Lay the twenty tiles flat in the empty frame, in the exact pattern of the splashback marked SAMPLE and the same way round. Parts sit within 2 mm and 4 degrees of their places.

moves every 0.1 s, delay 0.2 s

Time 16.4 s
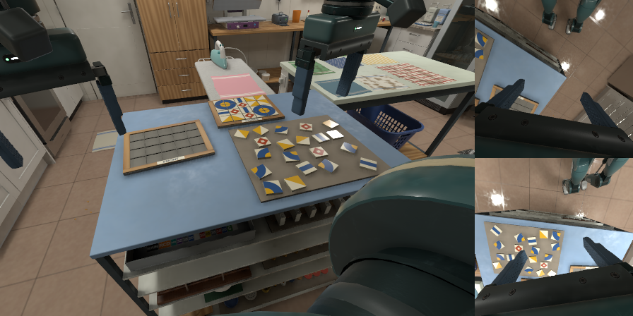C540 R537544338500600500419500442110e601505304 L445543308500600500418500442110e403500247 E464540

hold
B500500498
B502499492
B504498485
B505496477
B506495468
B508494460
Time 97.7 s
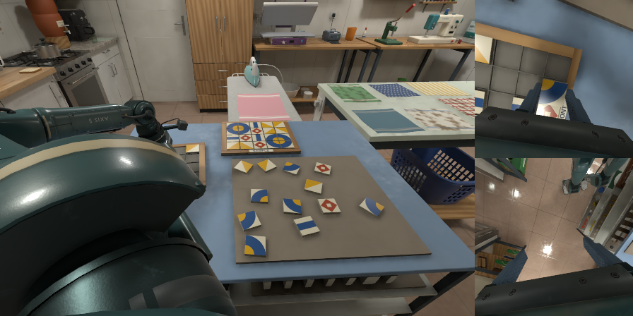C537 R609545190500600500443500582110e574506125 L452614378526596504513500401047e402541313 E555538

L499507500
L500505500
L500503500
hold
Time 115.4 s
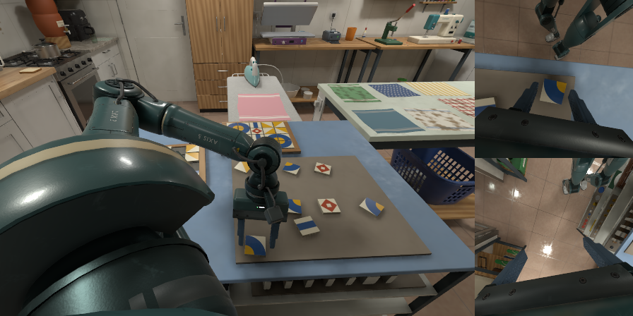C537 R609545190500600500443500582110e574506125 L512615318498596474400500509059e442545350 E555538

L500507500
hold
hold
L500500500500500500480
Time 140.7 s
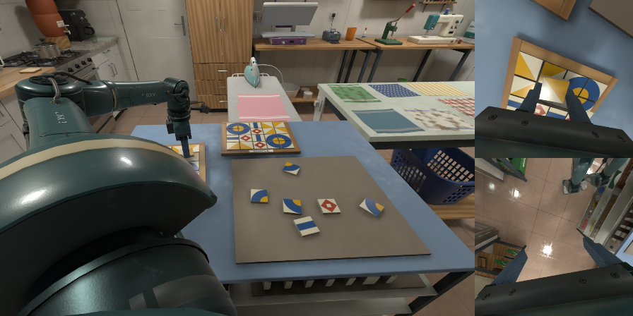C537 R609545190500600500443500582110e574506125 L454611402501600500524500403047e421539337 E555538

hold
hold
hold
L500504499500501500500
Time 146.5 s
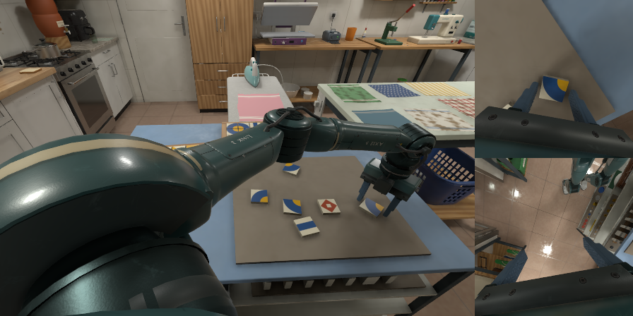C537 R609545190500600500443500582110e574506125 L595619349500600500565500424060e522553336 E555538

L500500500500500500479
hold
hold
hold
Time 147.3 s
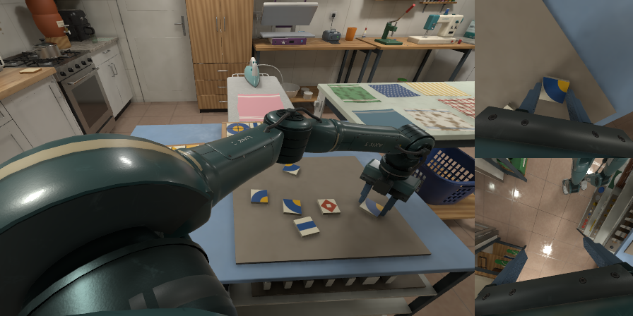C537 R609545190500600500443500582110e574506125 L595619349500600500565500424047e522554336 E555538

L465481510500504501500
L453487514500505501500
L448493515499506500500
L447498515499506500500
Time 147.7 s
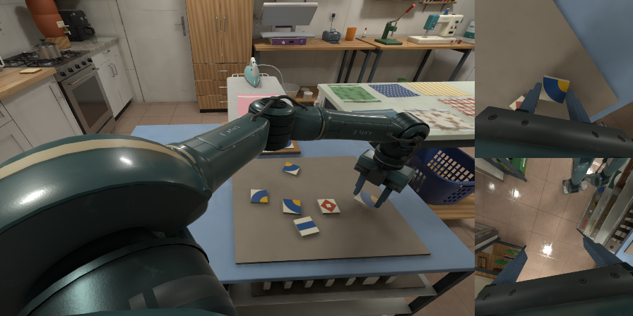C537 R609545190500600500443500582110e574506125 L587612351500600500563500422047e513550343 E555538

L447499514499506500500
L446500515499506501500
L446500515500506501500
L446500515500506500500
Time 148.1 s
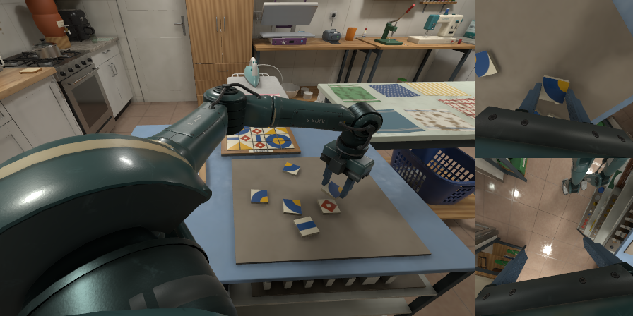C537 R609545190500600500443500582110e574506125 L565610357501600500556500417047e490548353 E555538

L446500515500506500500
L447500515499506501500
L448500515499506501500
L447500515499506500500
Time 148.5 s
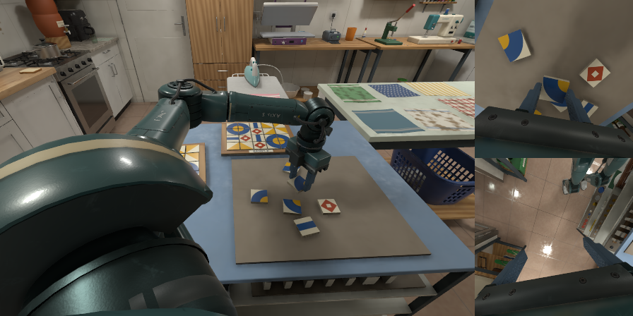C537 R609545190500600500443500582110e574506125 L543610364501600501548500412047e468547355 E555538

L447500515500506500500
L447500515500506500500
L447500515500506500500
L448500515500506500500
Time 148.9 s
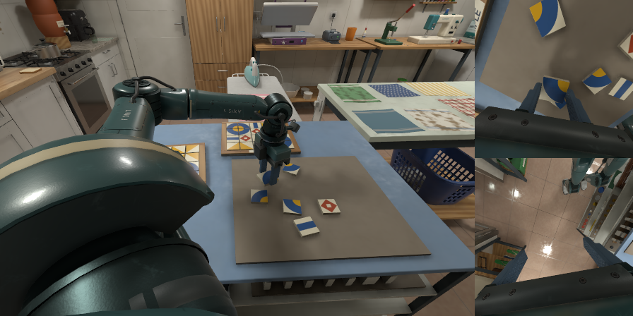C537 R609545190500600500443500582110e574506125 L521610370500600500540500408047e448545352 E555538

L447500515499506500500
L447500515499506500500
L447499515500505500500
L446499515500505501500e472494480
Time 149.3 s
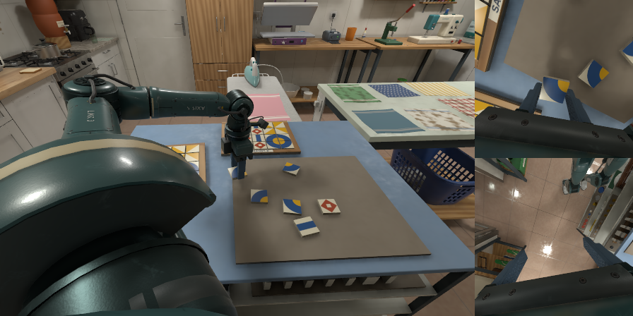C537 R609545190500600500443500582110e574506125 L498610376501600500532500405047e431542345 E555538

L447500515500506501500e474497479
L448501515500506500500
L448501515500506500500
L448503514500506500500
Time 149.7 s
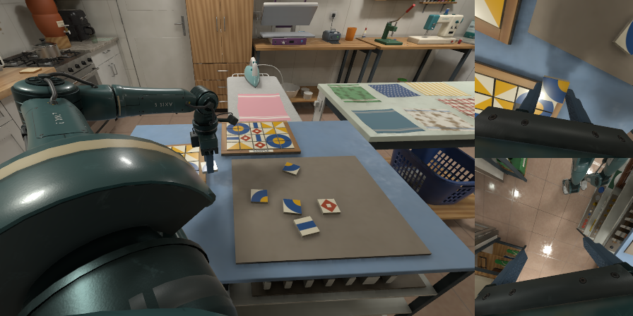C537 R609545190500600500443500582110e574506125 L476610383500600500524500403047e419539336 E555538

L454506513500505500500
L466509510500504500500
L480511506
L492507502
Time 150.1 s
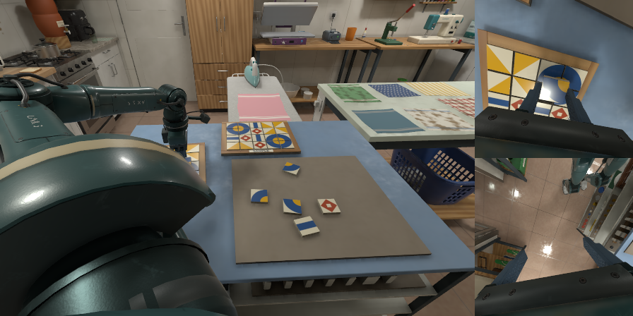C537 R609545190500600500443500582110e574506125 L457611388500600500517500401047e413537329 E555538

hold
L500500500
hold
L500501500500501500500
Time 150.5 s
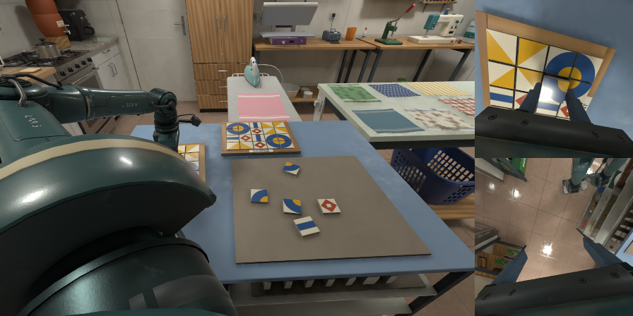C537 R609545190500600500443500582110e574506125 L449614390500600500514500401047e413537329 E555538

L500504500502501501500
L500508500503501501500
L500508500502501501500
L500505500
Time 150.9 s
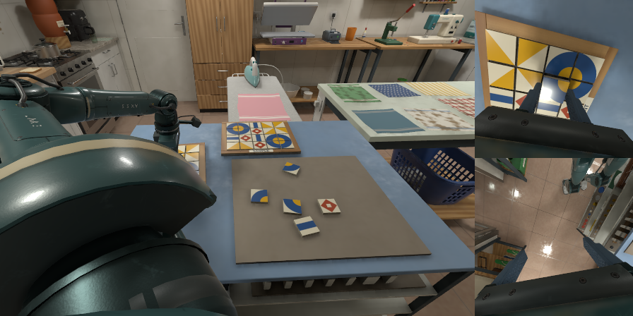C537 R609545190500600500443500582110e574506125 L449615391499600502513502401047e413537329 E555538

L500503500
L500502500
L500502500
hold
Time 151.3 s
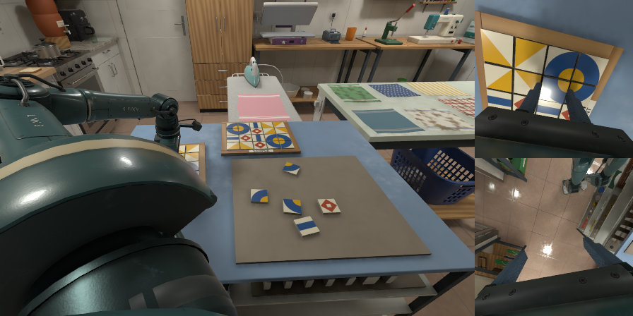C537 R609545190500600500443500582110e574506125 L449617391499600503512503401047e413537329 E555538

hold
L500500500
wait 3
L500500500500500500510
L500500500500500500506
hold
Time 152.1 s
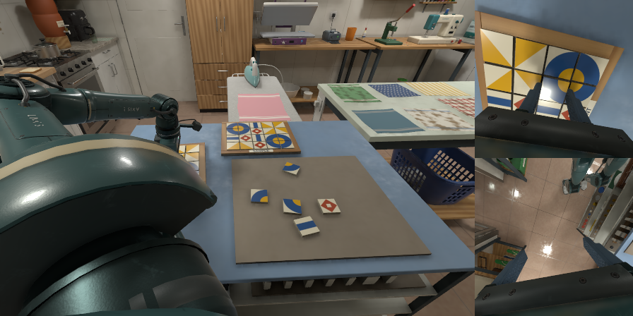C537 R609545190500600500443500582110e574506125 L449617391499600503512503401047e413537329 E555538

hold
L501497500500500500506
L504490499
L512484496
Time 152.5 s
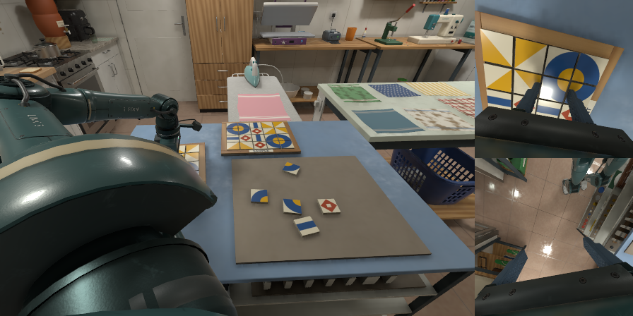C537 R609545190500600500443500582110e574506125 L449617391499600503512503401053e413537329 E555538

L528483489500502500500
L542486483500503500500
L551492480499504500500
L554496478499504500500
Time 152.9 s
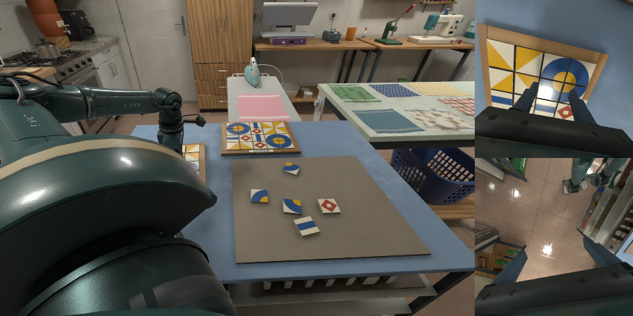C537 R609545190500600500443500582110e574506125 L455612388499600503511503401059e413536329 E555538

L553499477499504500500
L553500477499504499500
L553501476499504499500
L552501475499504500500
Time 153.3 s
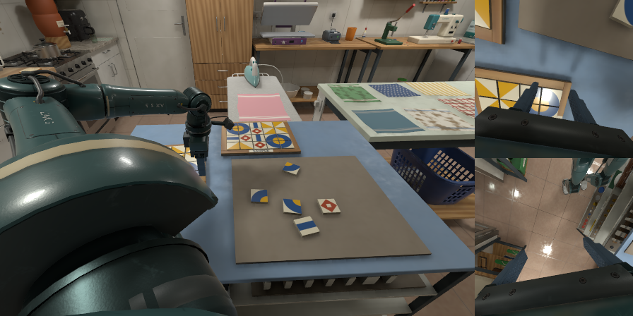C537 R609545190500600500443500582110e574506125 L476610379499600502506502400059e418538335 E555538

L552501474499504500500
L551502475499504499500
L548505476500504499500
L541509479500503500500
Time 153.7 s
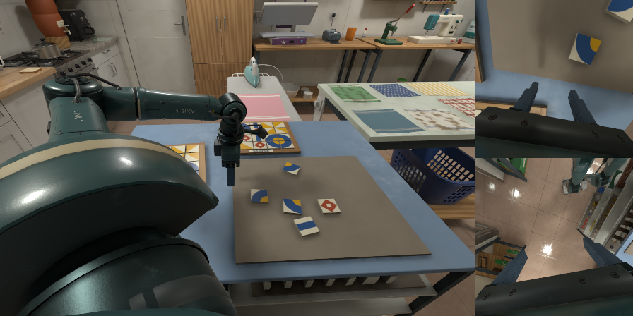C537 R609545190500600500443500582110e574506125 L499610369499600501500501400059e429541343 E555538

L528513485500502500500e524506511
L515513492e514501506
L506507497
hold
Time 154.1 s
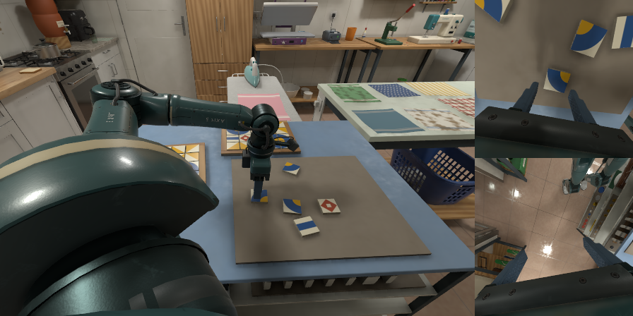C537 R609545190500600500443500582110e574506125 L515614360500600500495500400059e442546350 E555538

hold
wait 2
L499506500499501500500
L499512501499502500500
L499512501
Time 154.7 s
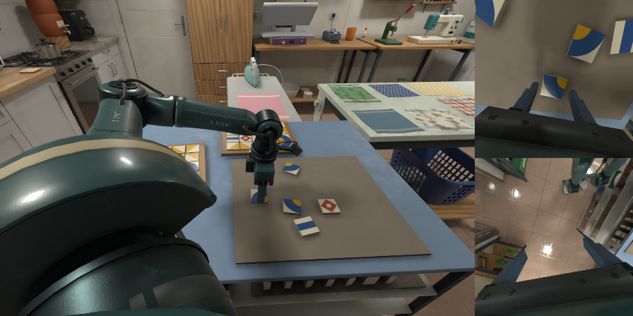C537 R609545190500600500443500582110e574506125 L517615359500600500495500400059e444546351 E555538

L500506501
L500502500
hold
L500500500500500500479
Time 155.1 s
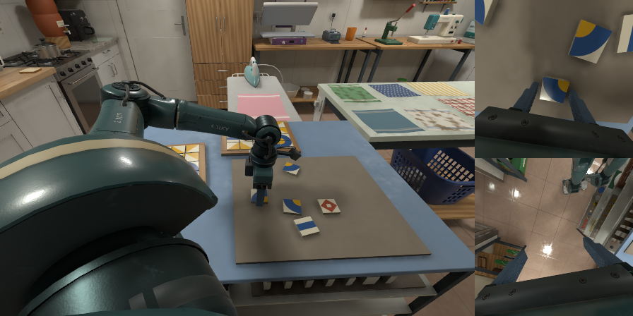C537 R609545190500600500443500582110e574506125 L517619359500600500493500400059e445546351 E555538

hold
L500500500
hold
L500499500
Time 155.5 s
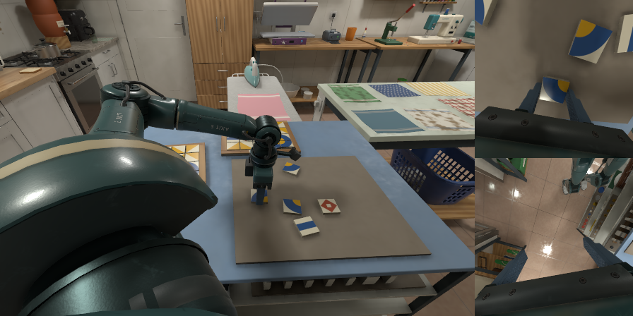C537 R609545190500600500443500582110e574506125 L517619359500600500493500400048e445546351 E555538

L499491501
L495482503
L481478510500499500500
L466480517500498500500
L455487522500498500500
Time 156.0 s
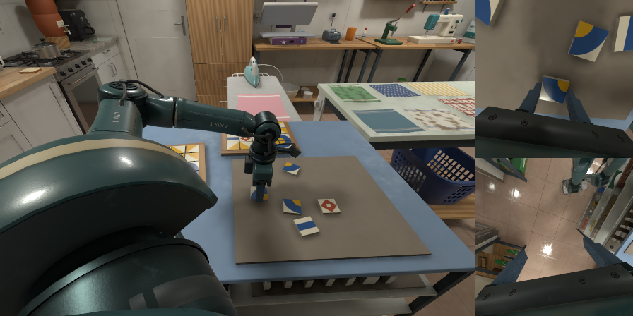C537 R609545190500600500443500582110e574506125 L516616360500600500493500400047e443545350 E555538

L450493524500497500500
L449497525500497500500
L448499525500497500500
L448500525500497500500
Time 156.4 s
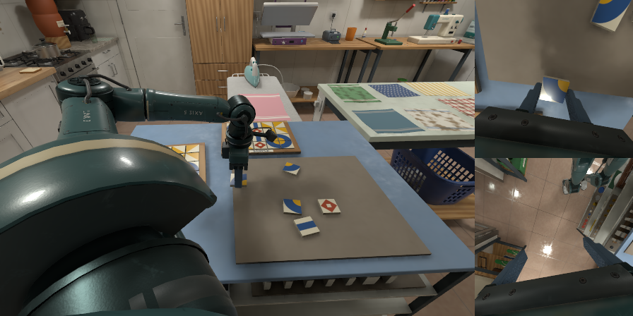C537 R609545190500600500443500582110e574506125 L499610368500600500497500400047e430541343 E555538

L448500525500497500500e479495482
L449500525500498501500e483497484
L449500524500498500500e486497486
L448500524500497500500e488498488
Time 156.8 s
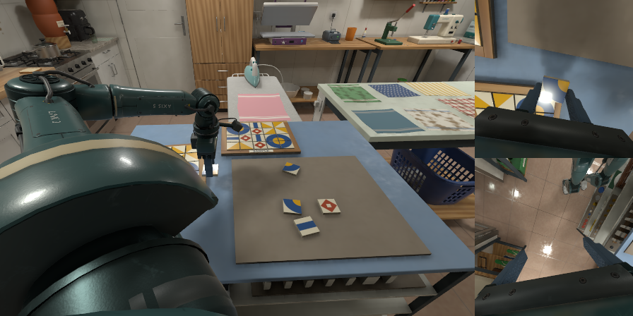C537 R609545190500600500443500582110e574506125 L477610379501600500501500400047e419538335 E555538

L449500524500497500500
L448500525500497501500
L448500524500497501500
L447500523501497500500
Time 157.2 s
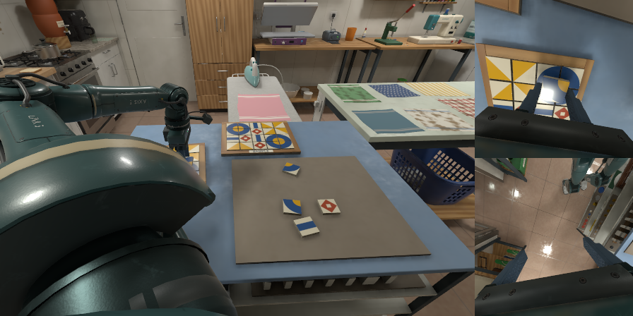C537 R609545190500600500443500582110e574506125 L455610390501600500505500400047e414537330 E555538

L448500523501497500500
L448500523500497500500
L448500523500498500500
L449503522501498500500
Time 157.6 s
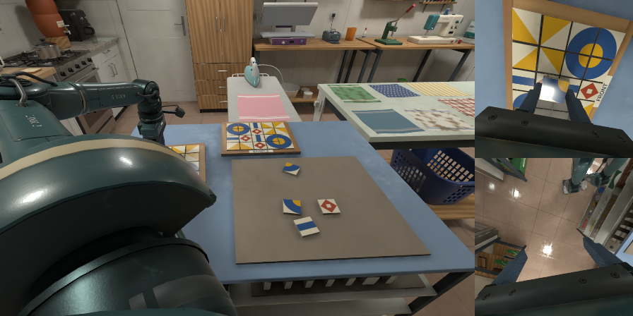C537 R609545190500600500443500582110e574507125 L433610399501600500509500400047e413537329 E555538

L454506520501497501500
L467509515
L480511510
L491508505
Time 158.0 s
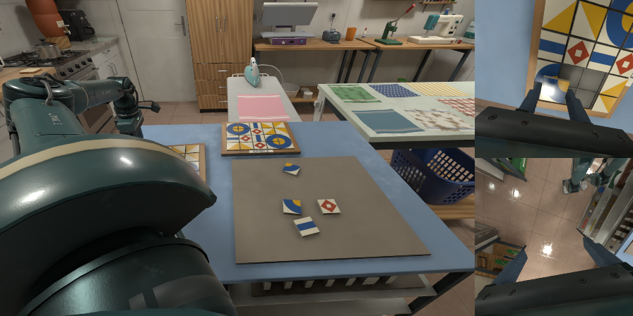C537 R609545190500600500443500582110e574507125 L412612408501600500513500401047e419539336 E555538

hold
hold
hold
L500505500
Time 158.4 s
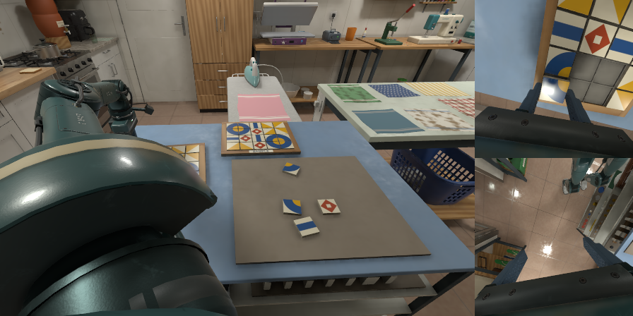C537 R609545190500600500443500582110e574506125 L407615411500600500513500401047e425542340 E555538

L499509501
L499510501
L499507501
L500505500500501500500
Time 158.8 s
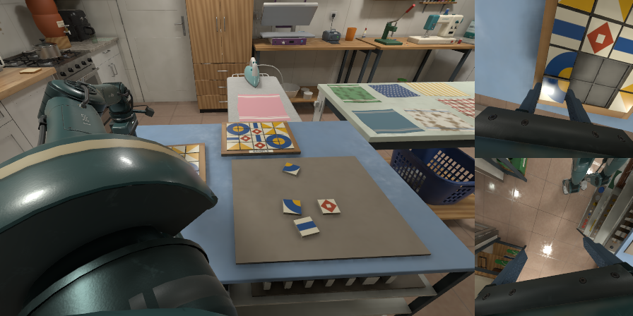C537 R609545190500600500443500582110e574506125 L407617411500600500513500401047e426542341 E555538

L500503500
hold
hold
hold
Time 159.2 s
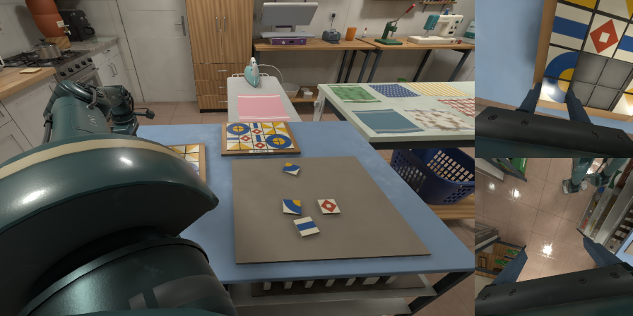C537 R609545190500600500443500582110e574506125 L406619411500600500513500401047e428543342 E555538

L500500500500500500510
L500500500500500500506
hold
hold
L502496499500499500506
